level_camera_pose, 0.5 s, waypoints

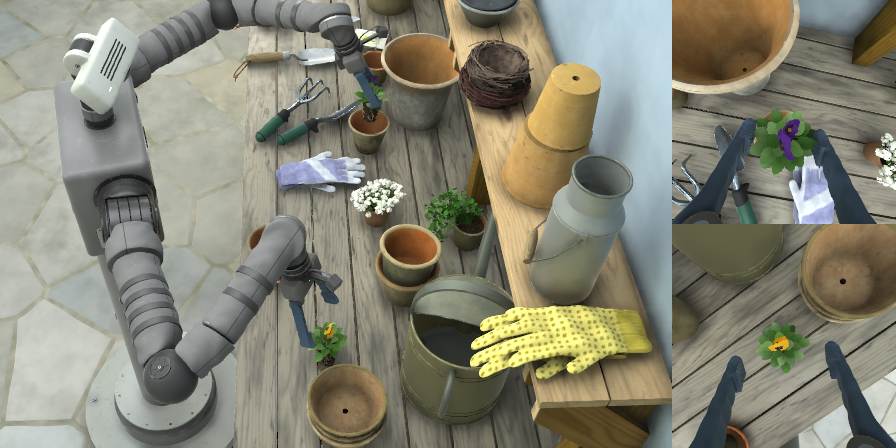R 3 1435 951, 28 95 -12, -40 0 -92, 108. L 136 1388 1649, 42 91 4, 9 0 -100, 76. Camera 1592, 2 76 65, 100 -3 0
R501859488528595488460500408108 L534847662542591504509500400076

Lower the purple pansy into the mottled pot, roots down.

L534858663542591504509500400071
